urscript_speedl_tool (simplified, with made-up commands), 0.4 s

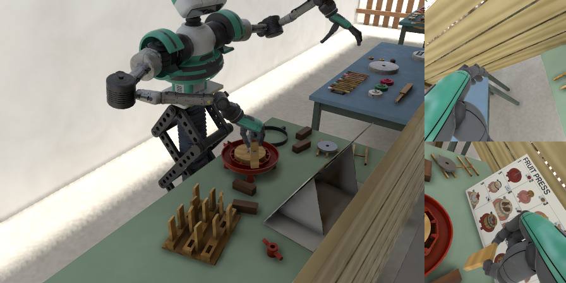R 130 712 1154, 8 100 0, 100 -8 6, 13, tips 15 27 124, 15 67 125, 6 45 63, -10 43 56, -22 42 51. L 558 502 1642, -1 100 0, -95 -1 31, 96, tips 15 32 111, 21 -125 111, 4 -125 113, -12 -126 108, -30 -122 88. Base. Camera 1695, -2 52 86, 100 3 0

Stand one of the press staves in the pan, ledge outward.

right: speedl(in_tool([0.153, 0.095, 0.050, -0.04, 0.09, -1.01]), a=5)
right: rq_move(254)
right: set_thumb([0.000, 0.000, 0.000])
right: set_index([0.000, 0.000, 0.000])
right: set_middle([0.000, 0.000, 0.000])
right: set_ring([0.000, 0.000, 0.000])
right: set_little([0.000, 0.000, 0.000])
left: speedl(in_tool([0.000, 0.000, 0.000, 0.00, 0.00, 0.00]), a=5)
left: rq_move(0)
left: set_thumb([0.000, 0.000, 0.000])
left: set_index([0.000, 0.000, 0.000])
left: set_middle([0.000, 0.000, 0.000])
left: set_ring([0.000, 0.000, 0.000])
left: set_little([0.000, 0.000, 0.000])
set_base([0.000, 0.000, 0.000])
